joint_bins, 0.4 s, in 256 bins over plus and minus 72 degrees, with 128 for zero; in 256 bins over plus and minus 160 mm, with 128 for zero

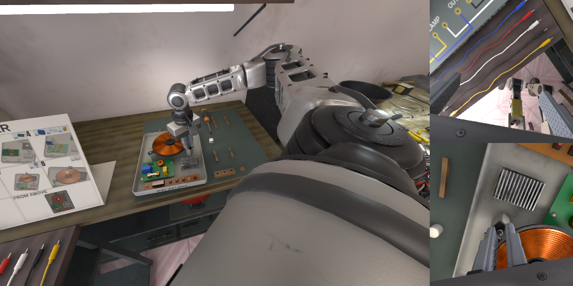R joints 93 63 -109 104 87 -74 48, 421 -315 875, 0 0 -100, 13 99 0, 13. L joints -29 129 34 107 123 -80 35, 403 295 1081, 0 0 -100, 0 -100 0, 110. Torso joints 412. Base. Head -52 45. Camera 90 -64 1287, 44 -56 -71, -79 -62 0

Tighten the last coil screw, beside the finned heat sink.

131 128 126 128 129 127 49 30 128 128 128 128 128 128 128 255 127 128 128 128 128 128
